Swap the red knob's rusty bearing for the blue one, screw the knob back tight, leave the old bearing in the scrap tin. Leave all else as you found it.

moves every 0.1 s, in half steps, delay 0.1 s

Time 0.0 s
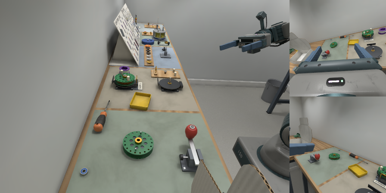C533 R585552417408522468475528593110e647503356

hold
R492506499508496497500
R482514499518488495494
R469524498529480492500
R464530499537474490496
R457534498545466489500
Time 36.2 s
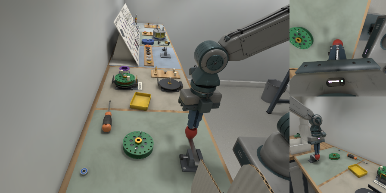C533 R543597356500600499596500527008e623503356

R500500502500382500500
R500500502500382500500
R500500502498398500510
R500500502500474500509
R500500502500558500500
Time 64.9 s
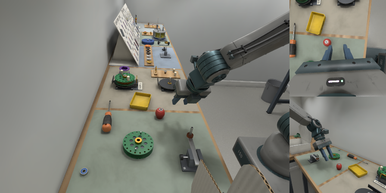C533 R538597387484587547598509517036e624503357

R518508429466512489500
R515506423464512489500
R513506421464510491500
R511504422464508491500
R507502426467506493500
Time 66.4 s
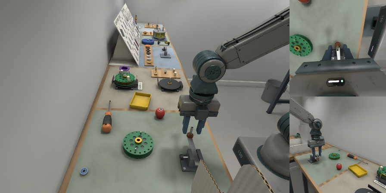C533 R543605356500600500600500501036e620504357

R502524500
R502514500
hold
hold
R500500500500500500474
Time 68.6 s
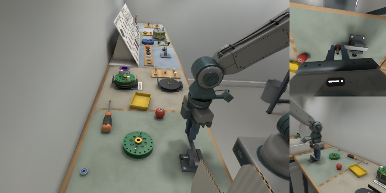C533 R543608356499600500531500405021e618504356

R502488500500380500500
R500488500498380500500
R500488500498380500500
R500488500500388500500
R500490500500428500500
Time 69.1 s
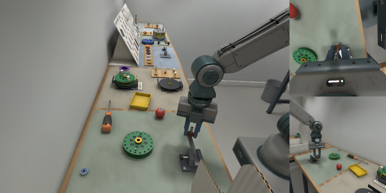C533 R543607356500600499598500479021e619504357

R500492500500470500500
hold
hold
R500490500500546502500
R500488500500592502500
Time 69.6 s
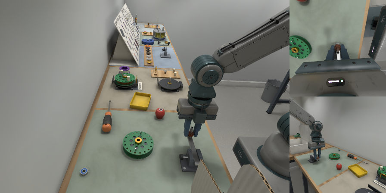C533 R543607356500600500600500499021e618504357

R502488500500618500500
R502488500500618500500
R502486502502620500500
R502486500502620500500
R500486500500620498500
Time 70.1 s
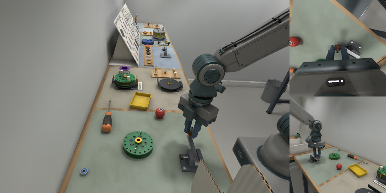C533 R543606356499600500552501415021e620504356

R502486500500618500500
R502486500500618500500
R502486500500620500500
R502486500500620500500
R502486500502620500500
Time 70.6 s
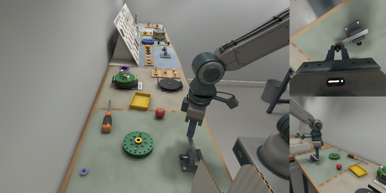C533 R542605356500600500453500412021e620504356

R502486500502618500500
R502486500500618500500
R502486500500620500500
R502486500500604500500
R500486500500526500500
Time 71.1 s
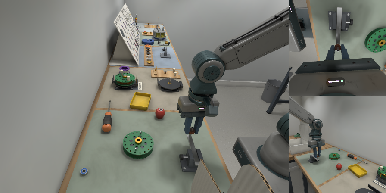C533 R543604356501600500400501496021e620504356

R500486500500442500500
R500486500498392500500
R500486500498382500500
R502486500498382502500
R502486500500382502500
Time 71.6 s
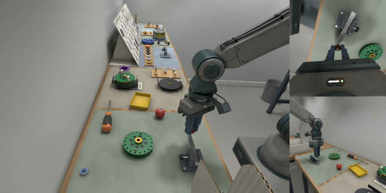C533 R542603356500600500420501440021e620504356

R502486500500380500500
R502486500500380498500
R502484500498380498500
R502484500498380500500
R502484500498380500500
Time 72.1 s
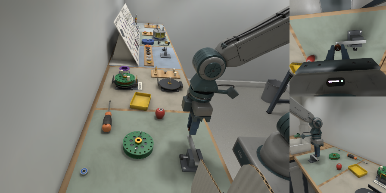C533 R543602356500600500511500401021e621504356

R500486500500382502500
R500486500500382500500
R502486500500380500500
R502486500498380500500
R502486500498396502500
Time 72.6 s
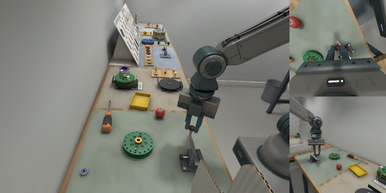C533 R543601356500600500592500460021e622504356

R500486500500474500500
R500488500502558500500
R500486500502608500500
R500486500500618502500
R502486502500620500500
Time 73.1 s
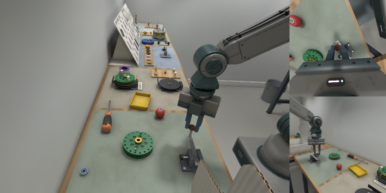C533 R542600356500600500583500444021e622504356

R502486502500620500500
R502490500500620500500
R502496500500618500500
R500498500500618498500
R500496500500610498500
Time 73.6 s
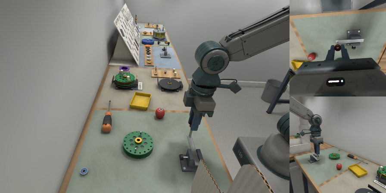C533 R543597356499600500493500400021e623503356

R500490500502572500500
R500486500502530500500
R502490500500506500500
hold
hold
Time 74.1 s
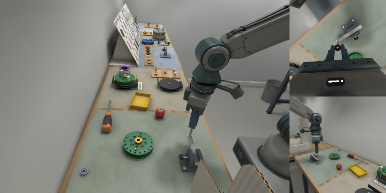C533 R543595356500600500452500412021e624503356

hold
R497490507498506498500
R492482513497512496500
R487486522495522493500
R484496527492530489500
R481502533490536487500
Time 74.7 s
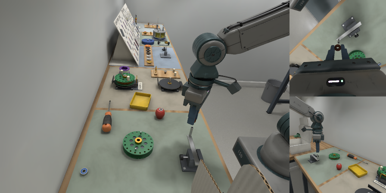C533 R542593359502600498445500417021e622504357

R479502535490536489500
R479504534491536491500
R479504534491538491500
R477506534489538492500
R477506534487536492500
